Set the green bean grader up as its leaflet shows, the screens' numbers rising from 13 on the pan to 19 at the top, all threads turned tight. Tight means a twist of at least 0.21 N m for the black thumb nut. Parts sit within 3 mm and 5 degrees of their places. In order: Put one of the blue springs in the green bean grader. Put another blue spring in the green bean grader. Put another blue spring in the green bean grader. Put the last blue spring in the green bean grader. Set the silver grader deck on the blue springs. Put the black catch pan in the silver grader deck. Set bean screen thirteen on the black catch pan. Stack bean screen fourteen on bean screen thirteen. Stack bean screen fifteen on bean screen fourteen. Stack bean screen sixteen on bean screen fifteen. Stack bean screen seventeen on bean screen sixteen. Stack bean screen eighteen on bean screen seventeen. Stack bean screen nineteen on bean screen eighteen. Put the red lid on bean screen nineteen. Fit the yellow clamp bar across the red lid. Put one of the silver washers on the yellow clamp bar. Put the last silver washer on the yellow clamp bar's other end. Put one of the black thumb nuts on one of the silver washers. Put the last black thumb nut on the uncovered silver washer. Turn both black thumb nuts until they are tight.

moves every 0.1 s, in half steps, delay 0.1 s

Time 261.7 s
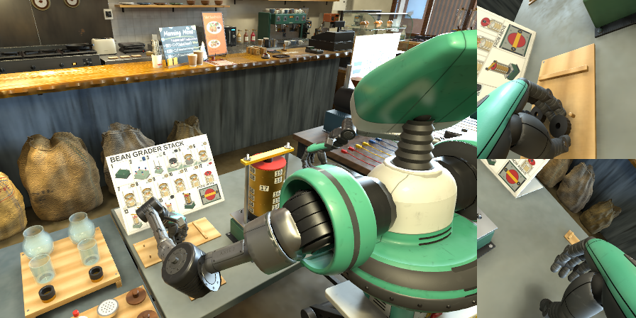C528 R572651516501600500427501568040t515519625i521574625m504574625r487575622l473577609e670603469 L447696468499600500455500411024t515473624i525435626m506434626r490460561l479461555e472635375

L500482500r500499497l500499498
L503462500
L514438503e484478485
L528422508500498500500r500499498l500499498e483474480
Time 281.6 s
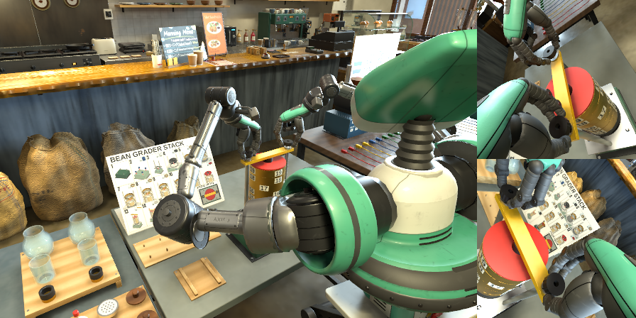C528 R540610490500600500411500545025t514526624i523567625m506567625r490540559l479540554e644585478 L507610467499600500425499433025t515475624i524435626m506435625r489457556l478458551e466613392

R499500499499598499500t501503500i500499500m500499500r500501500 L500502500500574500500t500497500i500502500m500501500e510474535
R499498499499584499500t500499500i500501500m500501500r500500501l500500501 L499502501500560500500t500500499i500499500m500499500e500458523
R499498501501512499500i500502500m500502500 L499500501500496500500t500500499i500498500m500498500
R500500500501434499500t501498500i500503500m500502500 L499500501500428500500t499501500i500498500m500497500e470490442
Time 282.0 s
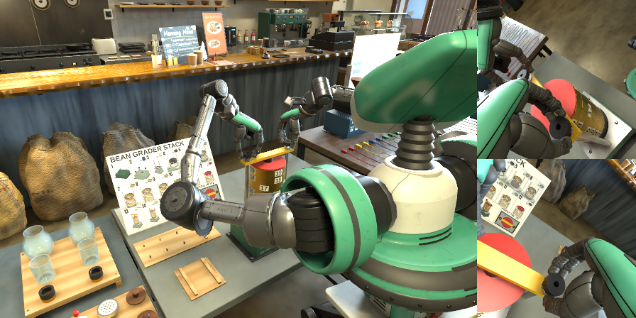C528 R540610490499600500457500590027t514526625i524567625m506568625r490541559l478540553e636578478 L507610467499600501403499477027t516476625i524435626m506435625r489457556l478458551e468609399

R503500500500394500500t501498500i500503500m500503500 L501500499501392499500t500502500i500498500m500497500
R503498500500384500500m500501500 L501500499503382500500t500503500i500497500m500497500e475500434
R500498503501382501500t499499500r500500501 L500500500503382500500t500502500i500497500m500497500
R499500504500382503500t500504500i500498501m500498501r500500507l501499506 L499500501504382499500t500496500i500502499m500502500r501503510l501502509
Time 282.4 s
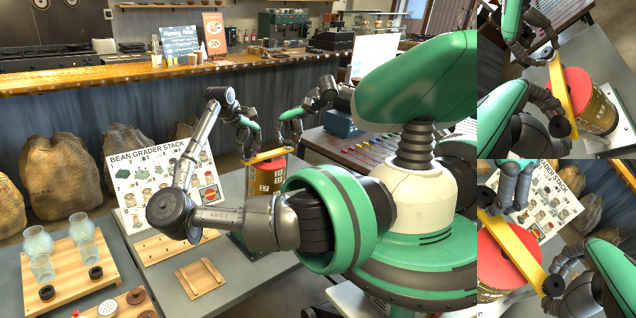C528 R540610490501600500414501550032t515523625i524570625m506571625r490540559l478540554e643584478 L507610467498600500436498423032t515478624i524432626m506431625r489457556l478458551e463608387

R500500503499382501500i500496501m500496501 L500500500504384499500t500495500
R500500500497396503500t501502500i500501500m501500500e452520506 L501498501503398500500t500495500
R499498499497474503500t501505499i500499499m500499499r499500500l500500501 L501498501500476500500i500502500
R499500501500560500500t499503500i500498500m500498500r499500500 L500500500499562501500t501493499i500504500m500503499r500500499l500500499
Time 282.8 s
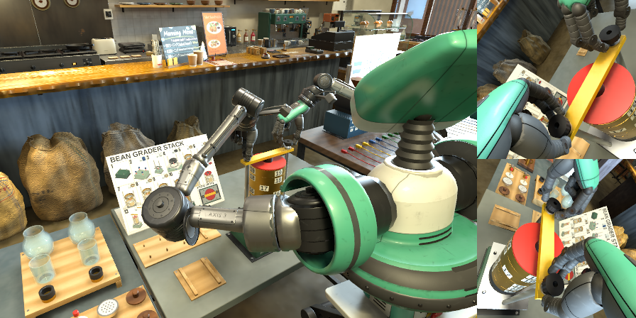C528 R540610490501600501402501480028t515525625i524568626m506568626r490540566l479539559e638591479 L507611467499600500503500400028t515476624i524433625m506433625r490460564l479461559e462605386

R499498499500606500500t499504499 L499500499499608501500t501489497i499505499m500504498r500500497l500500497
R499498496500616500500i499500500m499500500 L499498499500616500500m500504498
R499500499499616499500t502506499i499499499m500499499r500500499l500500499 L499500501499618499500t499489497i499506498m500506498r500500497l501500497
R499500499499616499500i500499499m500498499r500500498e473450496 L499500501499620499500t499492499i500505499m500505499
